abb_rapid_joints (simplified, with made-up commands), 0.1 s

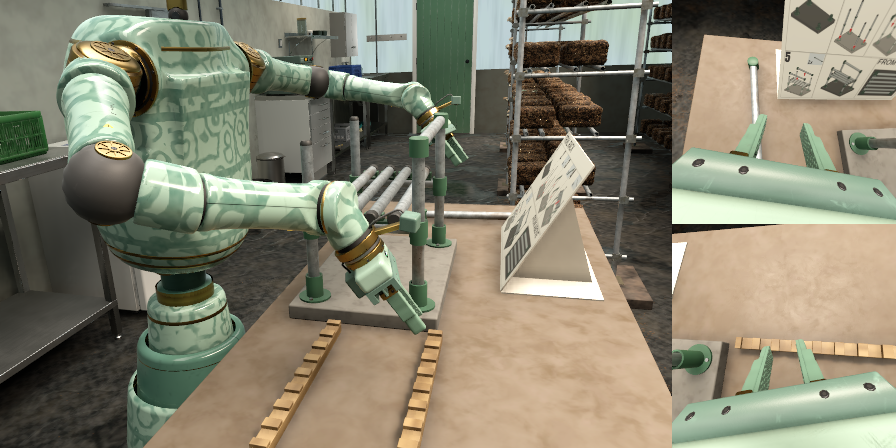R joints 66 55 -83 103 59 -59 -118, 554 -254 102, 54 14 -83, 26 -97 0, 33. L joints 58 76 -60 83 -103 49 -25, 563 511 190, 61 -15 -78, -23 -97 0, 47. Torso joints 334. Base. Camera 662 -981 483, -28 91 -30, 96 28 -4
T_ROB_R: MoveAbsJ [66.1,54.6,-82.8,103.2,59.0,-58.9,-117.5], v10, fine, tool0;
T_ROB_R: g_MoveTo 33.4;
T_ROB_L: MoveAbsJ [57.9,76.0,-60.0,83.0,-103.0,49.2,-24.9], v10, fine, tool0;
T_ROB_L: g_MoveTo 47.5;
Set_torso [334.1];
Set_base [0.0,0.0,0.0];

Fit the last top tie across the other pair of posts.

T_ROB_L: MoveAbsJ [53.3,72.9,-61.2,78.0,-107.7,41.1,-13.4], v300, fine, tool0;
Set_base [-0.1,-0.1,0.0];
